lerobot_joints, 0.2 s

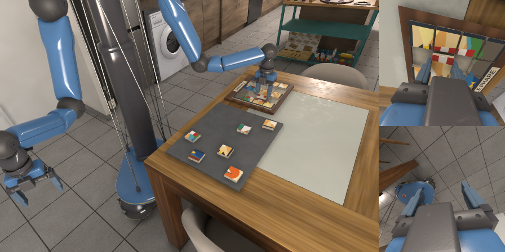R joints 33 16 99 0 -115 -33, 445 -457 855, 0 0 -100, 0 -100 0, 94. L joints 53 16 89 0 -105 -119, 352 576 802, 0 0 -100, -91 -41 0, 49. Torso joints 653. Base. Camera 1068 -208 1452, -69 33 -64, 49 87 -8
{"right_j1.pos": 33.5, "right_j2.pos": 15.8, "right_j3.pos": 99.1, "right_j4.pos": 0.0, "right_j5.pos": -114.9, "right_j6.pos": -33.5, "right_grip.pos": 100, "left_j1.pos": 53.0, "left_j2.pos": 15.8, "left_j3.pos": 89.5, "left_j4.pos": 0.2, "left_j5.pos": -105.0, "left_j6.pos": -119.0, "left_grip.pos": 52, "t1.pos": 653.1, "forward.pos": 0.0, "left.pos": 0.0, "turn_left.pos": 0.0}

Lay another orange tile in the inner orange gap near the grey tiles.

{"right_j1.pos": 33.5, "right_j2.pos": 15.8, "right_j3.pos": 99.1, "right_j4.pos": 0.0, "right_j5.pos": -114.9, "right_j6.pos": -33.5, "right_grip.pos": 100, "left_j1.pos": 53.1, "left_j2.pos": 15.4, "left_j3.pos": 88.3, "left_j4.pos": 0.2, "left_j5.pos": -103.4, "left_j6.pos": -119.1, "left_grip.pos": 39, "t1.pos": 653.1, "forward.pos": 0.0, "left.pos": 0.0, "turn_left.pos": 0.0}
